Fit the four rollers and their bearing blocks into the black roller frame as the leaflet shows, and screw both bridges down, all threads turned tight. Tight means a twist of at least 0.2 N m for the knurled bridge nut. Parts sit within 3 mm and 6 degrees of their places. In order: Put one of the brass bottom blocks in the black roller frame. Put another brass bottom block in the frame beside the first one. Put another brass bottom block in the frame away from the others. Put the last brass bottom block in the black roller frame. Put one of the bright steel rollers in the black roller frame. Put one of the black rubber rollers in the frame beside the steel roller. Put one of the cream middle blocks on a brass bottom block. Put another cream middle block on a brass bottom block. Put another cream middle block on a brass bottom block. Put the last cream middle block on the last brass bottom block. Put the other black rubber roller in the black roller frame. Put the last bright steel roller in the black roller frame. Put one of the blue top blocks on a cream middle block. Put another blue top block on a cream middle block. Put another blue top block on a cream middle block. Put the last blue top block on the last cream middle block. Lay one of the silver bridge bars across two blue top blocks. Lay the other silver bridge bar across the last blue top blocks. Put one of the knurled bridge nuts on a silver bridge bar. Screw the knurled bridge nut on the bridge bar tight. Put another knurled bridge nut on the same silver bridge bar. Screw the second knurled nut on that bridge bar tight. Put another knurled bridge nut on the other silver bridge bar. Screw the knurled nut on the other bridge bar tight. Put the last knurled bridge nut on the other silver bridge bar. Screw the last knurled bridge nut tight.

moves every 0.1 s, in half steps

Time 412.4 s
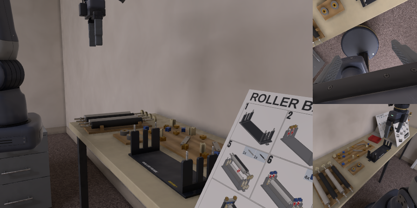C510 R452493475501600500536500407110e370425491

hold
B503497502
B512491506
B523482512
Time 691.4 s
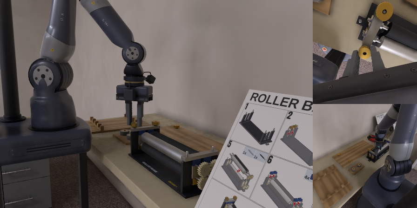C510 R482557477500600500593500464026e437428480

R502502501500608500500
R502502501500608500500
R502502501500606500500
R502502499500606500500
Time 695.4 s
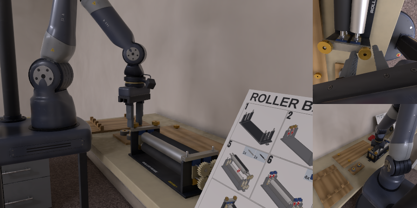C510 R482558477500600500444500417034e437428480

R500498500502392501500
R500500500501396498500
R500500500501396498500
R498500499500392500500
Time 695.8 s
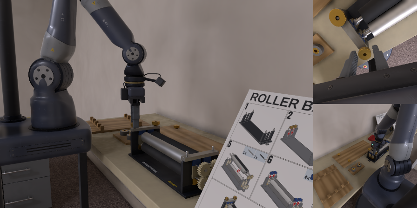C510 R482558477500600500521500402034e437428480

R500500500500392500500
R500500500500392500500
R500500500500394500500
R500500500502394501500
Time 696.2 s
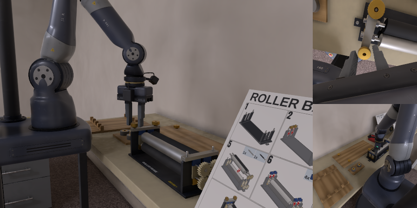C510 R482558477500600500591500458034e437428480

R500500500502394501500
R499500498500394500500
R498498499501392498500
R500498500501394498500
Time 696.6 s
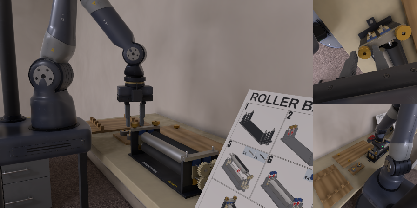C510 R482558477500600500593500537034e437428480

R500500500500394500500
R500500500500392500500
R500500500502400501500
R500500500502436501500
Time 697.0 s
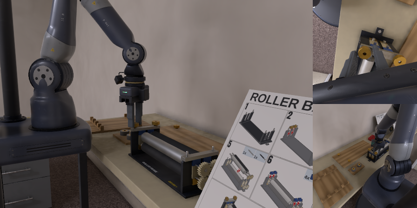C510 R482558477500600500539500592034e437428480

hold
hold
hold
R499500498500516500482
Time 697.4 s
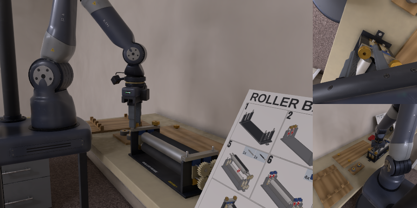C510 R482558477500600501530500595034e437428480

R499500498500536500500
R500500500498566499500
R500500500498594499500
R500500500500606500500
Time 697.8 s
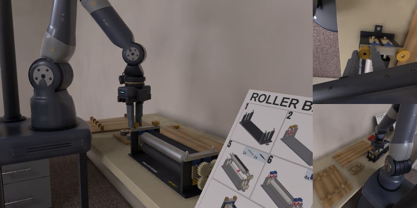C510 R482558477500600500570500571026e437428480

R500500500499606502500
R500500500499608502500
R500500500498606501500
R500500500498606501500
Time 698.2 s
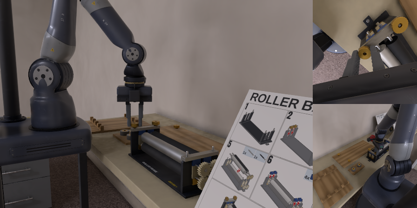C510 R482558477500600501600500507026e437428480

R502500501500606500500
R502500501500608500500
R502500501500610500500
R502500501500610500500
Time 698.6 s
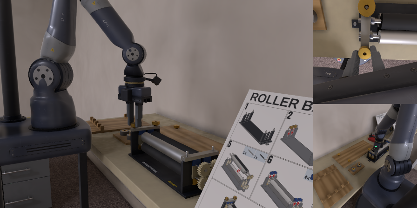C510 R482558477500600500567500426025e437428480

R502500501500608500500
R502500499498608499500
R502500499498608499500
R502500499498606499500
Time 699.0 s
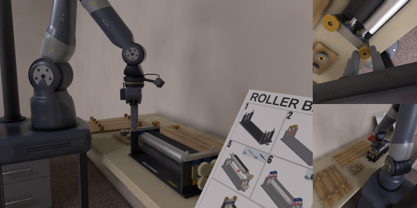C510 R482558477500600500491500400025e437428480

R502500499500606500500
R502500499498608499500
R502500499498606499500
R502500499498606499500
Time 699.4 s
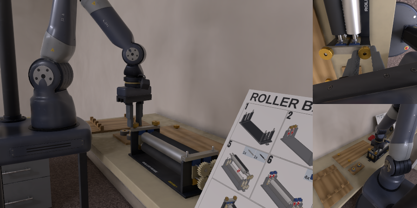C510 R482558477500600500421500438025e437428480

R502500499500606500500
R502500499500610500500
R501500496498608501500
R501500496498608501500
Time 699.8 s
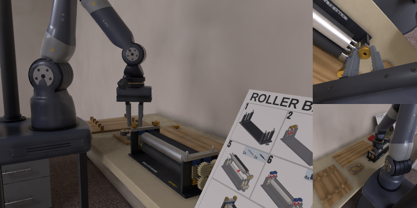C510 R482558477500600501400500505025e437428480

R501500498498608501500
R501498498500606500500
R501498498500606500500
R501498498498606499500
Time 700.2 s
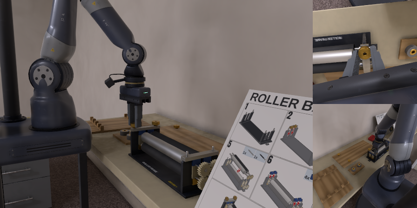C510 R482558477500600501443499582025e437428480

R501498498498600501500
R501498498499562502500
R501498498500522500500
hold
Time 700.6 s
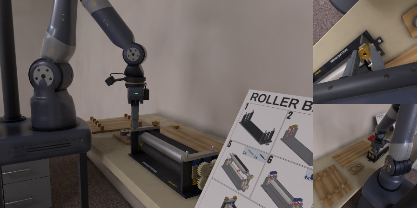C510 R482558477499600500488499599025e438428480

hold
R501498498500484500510
R501498498500464500509
R501498498501432498500
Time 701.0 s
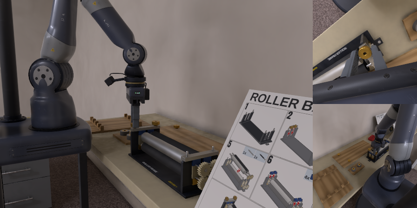C510 R482558477499600500475500597035e437428480

R500500500501406498500
R498500499500396500500
R498500499502392501500
R500500500502394501500
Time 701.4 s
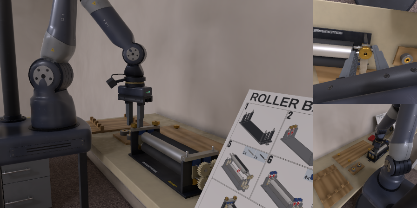C510 R482558477500600500415500553034e437428480

R500500500500394500500
R500500500500394500500
R500500500502394501500
R500500500502392501500
